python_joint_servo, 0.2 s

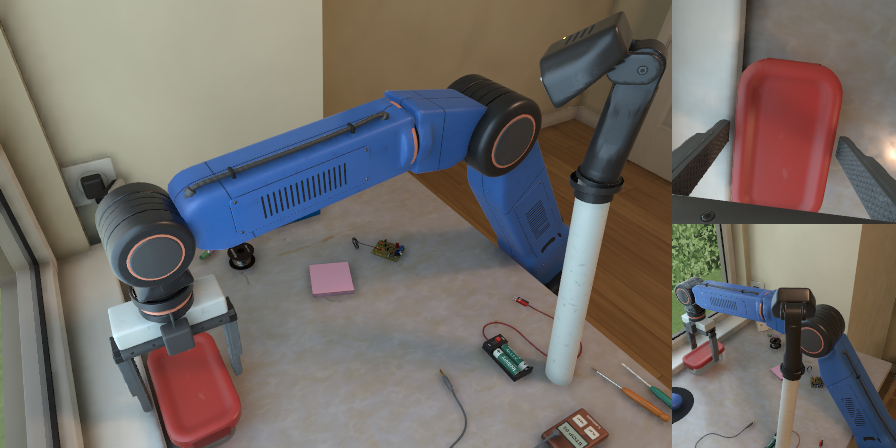R joints -93 29 66 0 86 94, 237 733 810, 1 -1 -100, -3 -100 1, 116. Camera -206 752 1418, 68 -38 -63, -48 -88 1
arm.servo_j([-1.616, 0.500, 1.154, -0.007, 1.493, 1.648])
arm.gripper.move(0.116)

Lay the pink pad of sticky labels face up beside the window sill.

arm.servo_j([-1.616, 0.501, 1.117, -0.007, 1.528, 1.648])
